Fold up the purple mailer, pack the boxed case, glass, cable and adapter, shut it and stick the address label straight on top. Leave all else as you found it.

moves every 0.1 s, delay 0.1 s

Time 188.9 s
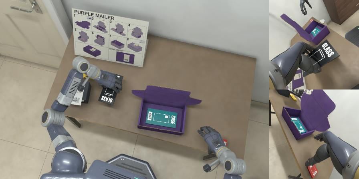C572 R583837295495599513463486592096t515489623i521602625m504604625r487605622l472601604e591812191 L465839365508600503405507529078t515496625i521403627m504404626r487408622l472406607e398823318

L521463472499482498500r500499500e498497500
L523467471499482498500m500514499r500497500e500494504
L525472471499482499500e503491508
L527476472498482500500t501472497r501500500
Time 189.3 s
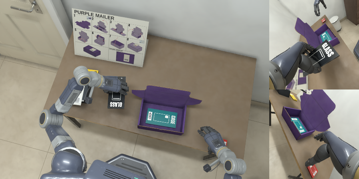C572 R583837295495599513463486592096t515489623i521602625m504604625r487605622l472601604e591812192 L475822353509599506400509502077t515495625i521403627m504403626r487408622l472406607e396822318

L529481473498482500500r500504500
L530486473498482500500
L530491475498482500500r500501500
L531496478498482500500r500497500
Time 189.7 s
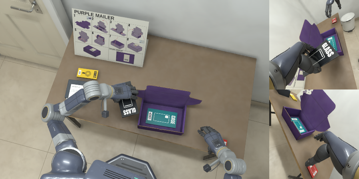C572 R583837295495599513463486592096t515489623i521602625m504604625r487605622l472601604e591812192 L488814341507600506404509474077t515495625i521403627m504404626r487410622l472406607e401815325

L531502480498482500500
L531506482498482501500e531483517
L531510484498482501500r500503500
L531514487498482501500
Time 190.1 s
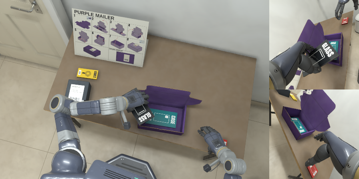C572 R583837295495599513463486592096t515489623i521602625m504604625r487605622l472601604e591812192 L502814332505600504415506448077t515495625i521402627m504403626r487407622l472406607e414808333

L530519490498482500500
L529522492498482500500r500497500
L528524494499482501500
L526526497499482501500
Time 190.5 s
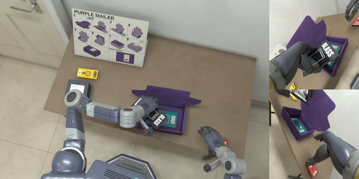C572 R584837295495599513463486592096t515489623i521602625m504604625r487605622l472601604e591812192 L516823328503600502432503427077t515495625i521402627m504403626r487409622l472406607e432805336

L524529499499482500500r500503500e531505495
L522530501500482500500
L519529503500482500500
L517529504500482500500i499513502m501515499r500497500
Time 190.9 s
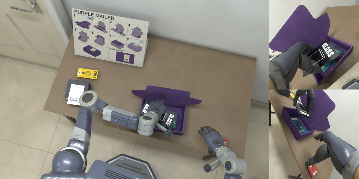C572 R584837295495599513463486592096t515489623i521602625m504604625r487605622l472601604e591811191 L528835328501600501455501411077t515495625i521402627m504403626r487409622l472406607e447808334

L514528506501483500500
L510528506501484499500
L505531503501490499500t501473497m500514499r500503500e508511493
L500534501e499512495
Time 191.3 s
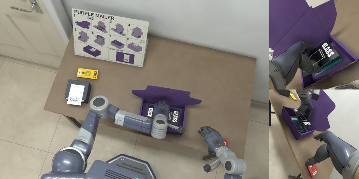C572 R584837295495599513463486592096t515489623i521602625m504604625r487605622l472601604e591811191 L535849330500600501481501402077t515495625i521402627m504403626r487406622l472406607e457813330

L498533500e496514495
L498529499500500500500t501472497i500513502m501515499r500497500e497512495
L499522499
L500516499
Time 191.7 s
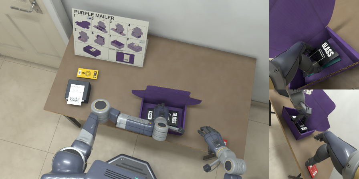C572 R583837295495599513463486592096t515489623i521602625m504604625r487605622l472601604e591812192 L535863331500600502484502401077t515495625i521403627m504404625r487409622l472406607e456819327

L499509500t501473497i500512502m500514499r500504500
hold
hold
hold
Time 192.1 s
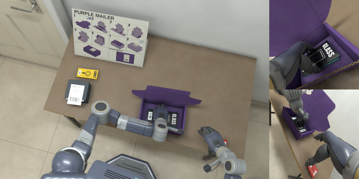C572 R583837295495599513463486592096t515489623i521602625m504604625r487605622l472601604e591812192 L535868331500600503483503401077t516496624i521403627m504404625r487407621l472406607e455821326

L499499500500500500500r501503500
hold
hold
Lt500472498r500500501
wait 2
Lr500504500
hold
Lt500480499i500508501m500510500r500502500
Lt500494500i500502500m500503500r500500501
Lt500501500i500499500m500499500r500498500l500499500
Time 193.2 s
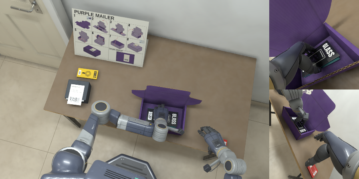C572 R583837295495599513463486592096t515489623i521602625m504604625r487605622l472601604e591812192 L535867331500600503483503401078t516496625i521403627m504404625r488408622l472406607e456821327

Lt500502500i500498500m500498500r500497500l500497499
Lt500503500i500498499m500497500r500495500l501499500
Lt500504500i500498499m500496500r500495500l500496498
Lt500513499i500495499m500492500r500491500l500491495
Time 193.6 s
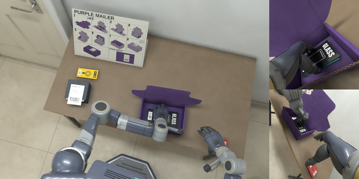C572 R583837295495599513463486592096t515489623i521602625m504604625r487605622l472601604e591812192 L535867331500600503484503401083t516499624i521401626m504401625r487405622l472403606e456821327

Lt500510499i500492498m500496500l499493496
hold
Ll499498499
hold
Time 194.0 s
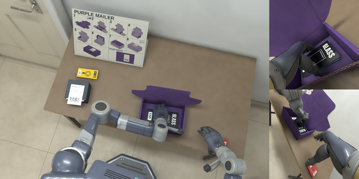C572 R583837295495599513463486592096t515489623i521602625m504604625r487605622l472601604e591812192 L535868331500600502484502401096t515511623i521396625m504396625r487396622l472399604e455821327

Ll500498499
L499499499501500500500i500501500
hold
Li500499500
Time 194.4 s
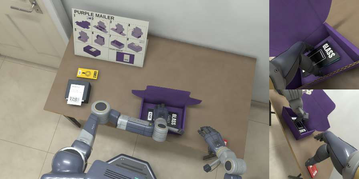C572 R583837295495599513463486592096t515489623i521602625m504604625r487605622l472601604e591812192 L535868331500600503484503401096t516511623i521397625m504396625r487396622l472397603e456821327

L499496500
L498482499499500500500i500496499
L498467497
L498461496e506483506
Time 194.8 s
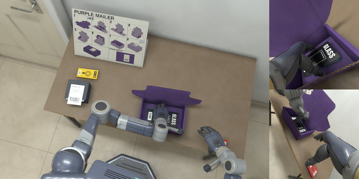C572 R583837295495599513463486592096t515489623i521602625m504604625r487605622l472601604e591812192 L535864331500600503483503401096t516511623i521398625m504396625r487396622l472397603e456820327

L494462497500500499500e502483507
L475472499500500498500e482494509
L456482502500500496500e460504510
L447488505500500495500e449507508
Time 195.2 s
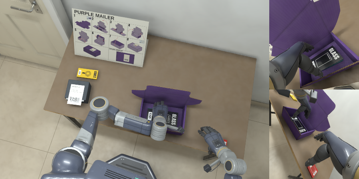C572 R584837295495599513463486592096t515489623i521602625m504604625r487605622l472601604e591812191 L531849330502600503484503401096t516511623i521396625m504396625r487396622l472397603e454814330

L446491507501500496500e445507504
L448493510501500497500e443507499
L449495513500500497500e439507493
L449497516500500497500e437506486
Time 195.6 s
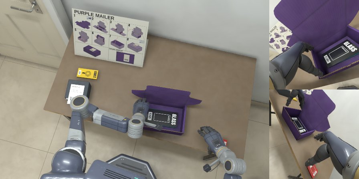C572 R583837295495599513463486592096t515489623i521602625m504604625r487605622l472601604e591812192 L508844333509600504484505401096t516511623i521396625m504396625r487396622l472397603e429817332

L450499518500500497500e436504479
L452500522500499498500e439503474
L453501524500499498500e444502468
L455501526e450501465
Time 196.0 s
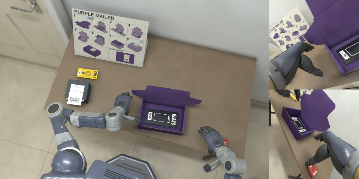C572 R583837295495599513463486592096t515489623i521602625m504604625r487605622l472601604e591812191 L486843341513599504484506401096t516511623i521396625m504396625r487396622l472397603e401820323

L456501529500499499500e458499464
L458502531e466498467
L459503532500499500500e474497472
L461502535e480495479
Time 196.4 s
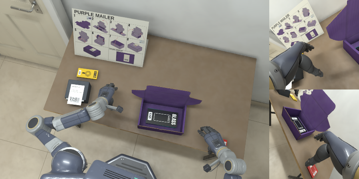C572 R583837295495599513463486592096t515489623i521602625m504604625r487605622l472601604e591812192 L467844354515599504485506401096t516511623i521396625m504396625r487396622l472397603e382819307

L463501536500499500500e486493485
L464502537499498501500e490492492
L465502538e495491499
L467503540500499502500e498491504
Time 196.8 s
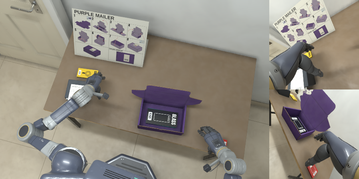C572 R583837295495599513463486592096t515489623i521602625m504604625r487605622l472601604e591812192 L450846370514599503487505401096t516511623i521396625m504396625r487396622l472397603e375816300

L469504540499499504500
L471508540498500505500
L474514539498500505500
L480526532498501507500e511497516
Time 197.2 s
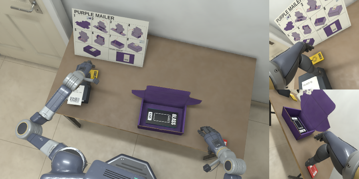C572 R583837295495599513463486592096t515489623i521602625m504604625r487605622l472601604e591812192 L435848388509600500487502401096t516511623i521396625m504396625r487396622l472397603e376812304

L486533522498501508500e511501513
L493522510e507503507
Lt497492503
Lt495488504
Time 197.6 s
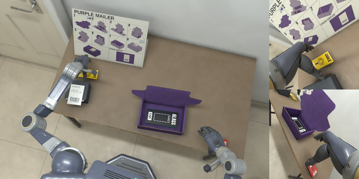C572 R584837294495599513463486592096t515489623i521602625m504604625r487605622l472601604e591812191 L429856399500600496486496401096t519520620i521396625m504396625r487396622l472397603e380810311

Lt495486505
L497511498503501500500t496486505i500504501m500505500r500505500l500504502
L497512499t496480504i500511500m500512500r500511500l500509505
L497513500t497481504i500511500m500512500r500511500
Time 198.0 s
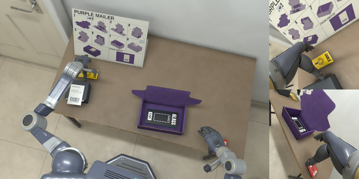C572 R584837294495599513463486592096t515489623i521602625m504604625r487605622l472601604e591812192 L429857399500600495487495401096t518520620i521397625m504396625r487396622l472397603e380810311

L497512500t496480505i500508499m500505500r500504500l500506503
Lt496479506m500504500r500504500l500501501
Lt496479506l500502501
Lt497480505
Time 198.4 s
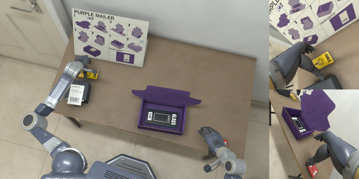C572 R584837294495599513463486592096t515489623i521602625m504604625r487605622l472601604e591812192 L429857400500600495487495401096t518521620i521410625m504407625r487406622l472406607e381810312

Lt497479504
Lt497486504i500502500m500501500
L497515501t497476506i500507501m500503500
L497515501505501500500t497465506i500512500m500506499
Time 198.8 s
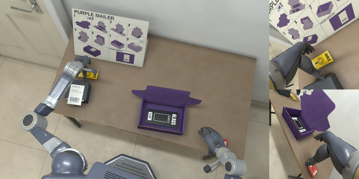C572 R584837294495599513463486592096t515489623i521602625m504604625r487605622l472601604e591812192 L429856399500600493486493401093t519518621i521410625m504410625r488409622l472408608e381809312

Lt498456506i500514500m500508499
hold
L497521500t498455505
L497537501t498456504
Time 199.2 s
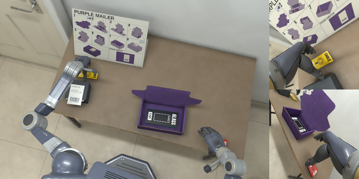C572 R584837294495599513463486592096t515489623i521602625m504604625r487605622l472601604e591812192 L429856399499600493486493401082t518518621i521425625m504418624r488409622l472408608e381809312

L496550501t499456504
L494556499t500456505i500499500m500499500
L497503504500500500500t502458506i500498500e498500498
Lt503464508i500492501m500495501r500499500
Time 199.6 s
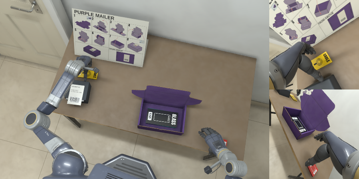C572 R584837293495599514463485592096t515489623i521602625m504604625r487605622l472601604e591811192 L431858400499599490485490402086t512523618i521426625m504419624r488409622l472408608e384810315

Lt502493500i500486500m500491501l500499499
Lt500513499i500485500m500491501r500498500l500498499
Lt500511498m500494500
L500500496504500499500t500505499m500498500r500500499l500498499
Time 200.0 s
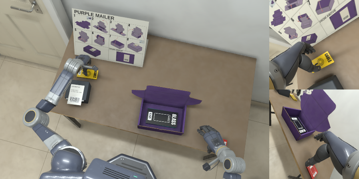C572 R583837295495599513463486592096t515489623i521602625m504604625r487605622l472601604e591812192 L429859401499599489486489402067t515493625i521413626m504410625r487408622l473409608e383809314

L499505497505500499500i500499500r500501500
L499507496507500500500
L498506495507500500500
L499504494505500499500
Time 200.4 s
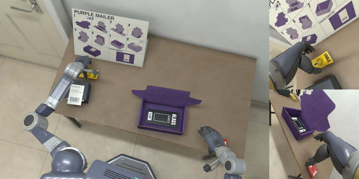C572 R583837295495599513463486592096t515489623i521602625m504604625r487605622l472601604e591812192 L429860400500600497486497401075t515498624i521408626m504408625r488408622l473410609e381812310

hold
L500501499501500500500
hold
hold
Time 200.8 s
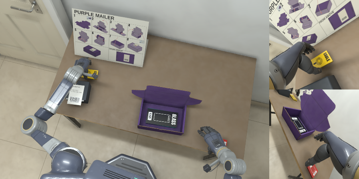C572 R583837295495599513463486592096t515489623i521602625m504604625r487605622l472601604e591812192 L429861399500600502486502401075t515498624i521408626m504408625r488408622l473410609e380815307

L498508500498499500500
L497517501496499501500
L498518501497500501500
L499516501e504502503
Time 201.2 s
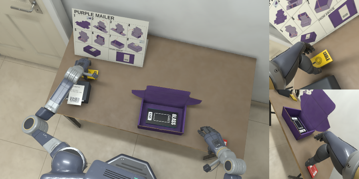C572 R583837295495599513463486592096t515489623i521602625m504604625r487605622l472601604e591812192 L428865399500600499487499401075t515498624i521408626m504408625r488408622l473410609e381816308

L499514500
L500511499500500500500
L500507498
hold
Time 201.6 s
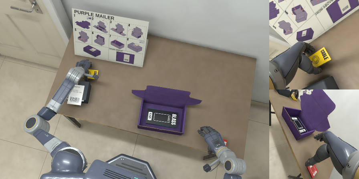C572 R583837295495599513463486592096t515489623i521602625m504604625r487605622l472601604e591812192 L428872399499600498487498401075t515498624i521408626m504408625r488408622l473410609e382817308

hold
hold
Lt500495500i500503500m500505500r500505500l499504500
Ll499504500
Lt500495500i500503500m500505500l499502500
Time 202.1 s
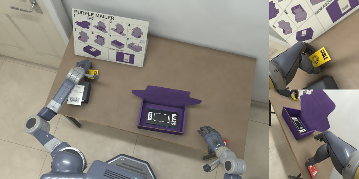C572 R583837295495599513463486592096t515489623i521602625m504604625r487605622l472601604e591812192 L428872400499600498487498401072t515496624i521410626m504409625r488411622l473414610e382818308

Lt500496500i500504500m500505500r500505500l499498499
Lt500496500m500505500r500505500l499497498
Lt500496500i500504500m500505500r500505500l499495498
Lt500496500i500504500m500505500r500505500l499492498
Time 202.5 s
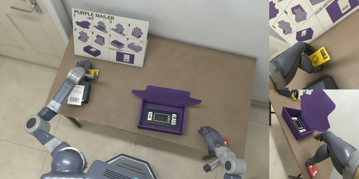C572 R583837295495599513463486592096t515489623i521602625m504604625r487605622l472601604e591812192 L428872400499600498487498401064t515491624i521412626m504414625r488416622l473418611e382818308

Lt500496500i500504500m500505500r500505500
Lt500496500i500505500m500505500r500505500
Lt500501500m500505500r500500499
Li500505500m500500501r500499500
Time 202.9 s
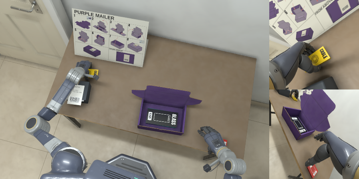C572 R583837295495599513463486592096t515489623i521602625m504604625r487605622l472601604e591812192 L428872400500600498487498401057t516489625i521414625m504420625r487421622l472410609e382818308

Li500505500m500499500
Li500505500
Li500505500
hold
Li500505500
Li500505500
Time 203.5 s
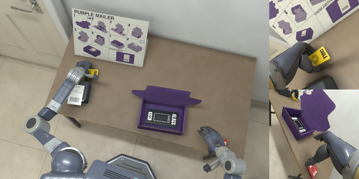C572 R583837295495599513463486592096t515489623i521602625m504604625r487605622l472601604e591812192 L428872400500600498487498401056t516490624i521419625m504420625r487420622l472410609e382818308

hold
Li500505500
hold
Lt500490500m500502500r500501500
Lt501478497i500510498m500505499r500503499l500501500
Lt502470494i500515497m500508498r500504499
Li500516497r500504499l500501500
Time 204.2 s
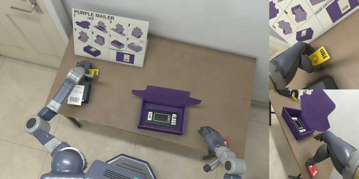C572 R583837295495599513463486592096t515489623i521602625m504604625r487605622l472601604e591812192 L428872400500600498487498401051t516486625i521420625m504420625r487421621l472411609e382818308

Lt501472494i500519497m500510498l500502501
Lt500473494
hold
Ll500499500
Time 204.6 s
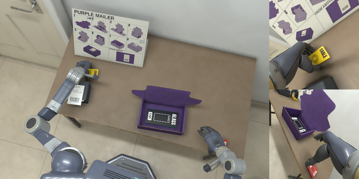C572 R583837295495599513463486592096t515489623i521602625m504604625r487605622l472601604e591812192 L428872400500600498487498401050t516485624i521421625m503421625r487421621l472412610e382818308

hold
L499495499
L499483499
L503469497501499499500
L508459492503498497500e492487499
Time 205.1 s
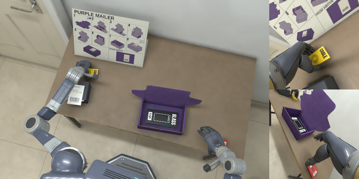C572 R583837295495599513463486592096t515489623i521602625m504604625r487605622l472601604e591812192 L428869400499600498487498401050t516486624i521421625m503421625r487421621l472412610e382817308

L516459486504499496500e493488499
L526467480503500497500e497493501
L534477475502501498500e501498503
L537485471501502499500e503500504
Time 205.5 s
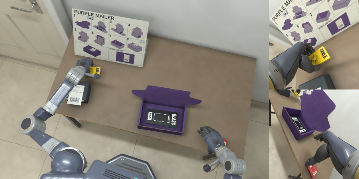C572 R583837295495599513463486592096t515489623i521602625m504604625r487605622l472601604e591812191 L436852394504600503488503401050t516486624i521421625m503421625r487421621l472412610e379812308

L535492467499504500500e504501504
L531497462498507501500e503501503
L529499459498508503500e503500504
L527499459497509504500e505498507
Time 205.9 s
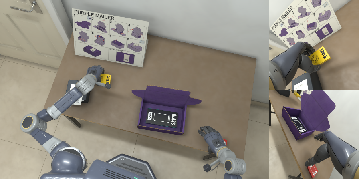C572 R583837295495599513463486592096t515489623i521602625m504604625r487605622l472601604e591812192 L452848380504600503482503402050t516486624i521421625m503421625r487421621l472412610e380813309

L520499468497507503500e505497507
L509500485
L502500496499501500500t499472494m501509499r501504500
hold
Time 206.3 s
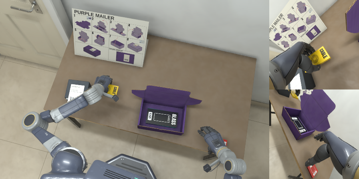C572 R583837295495599513463486592096t515489623i521602625m504604625r487605622l472601604e591812192 L460848367500600500473500404050t516486624i521421625m503421625r487421621l472412610e381812311

hold
B499497502
B498487508
L500499499 B495473516
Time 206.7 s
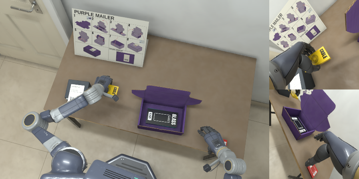C572 R583837295495599513463486592096t515489623i521602625m504604625r487605622l472601604e592812192 L460848367500600499473499404050t515486624i521422625m504421625r488421622l472412610e382812311

B493460523
B492450529
B491444532
B491443533
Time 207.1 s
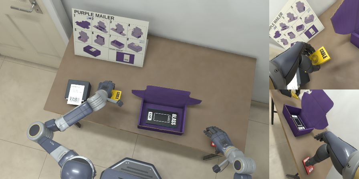C572 R594837294494599513457486589096t515489623i521602625m504604625r487605622l472601604e609812192 L466848358501600499479499402050t515486624i521422625m504421625r488421622l472412610e391812297

Lt501472494m500509498 B491445533
B492451530
B493460524
B495472516
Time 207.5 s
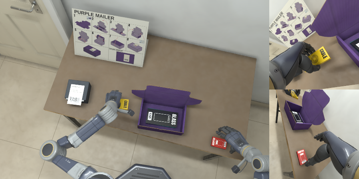C572 R609837295492599512448486584096t515489623i521602625m504604625r487605622l472601604e634812195 L476848345500600499489499401050t515486624i521422625m504421625r488421622l472412610e407812277

B498486508
hold
hold
Lt502472494r500504500
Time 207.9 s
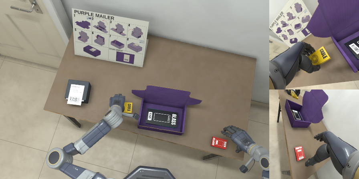C572 R614837295492599512445486583096t515489623i521602625m504604625r487605622l472601604e643811196 L479848342500600499493499400050t515486624i521422625m504421625r488421622l472412610e413812271

hold
hold
hold
hold
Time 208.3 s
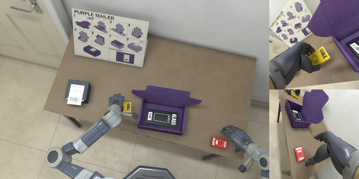C572 R614837295492599512445486583096t515489623i521602625m504604625r487605622l472601604e642812196 L479848342501600499492499400050t516486625i521422625m504421625r488422622l472412610e412812271

hold
L518497493500501500500
L538495487500502500500
L546496487500502500500e521498530
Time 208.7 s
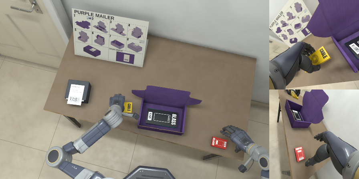C572 R613837296492599512445486583096t515489623i521602625m504604625r487605622l472601604e642812196 L482848341501600499492499400050t516486625i521422625m504421625r488422622l472412610e414812273

L546496489500503500500e524496531
L545496490500503500500e529497531
L544495491500502499500e533497530
L544493492501502499500e534496528
